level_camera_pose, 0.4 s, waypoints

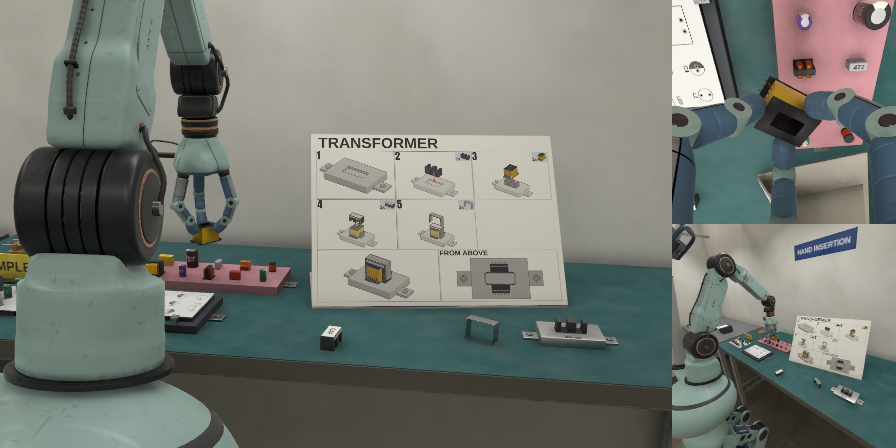R -217 292 1210, 1 100 3, 67 -3 75, 30, tips 0 -22 146, 21 12 146, -20 11 147. Base. Camera 412, 0 23 97, 100 -1 0
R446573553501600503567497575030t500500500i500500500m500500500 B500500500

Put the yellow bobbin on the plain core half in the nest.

R475573530502600504555496583016t500505498i493496497m506497498
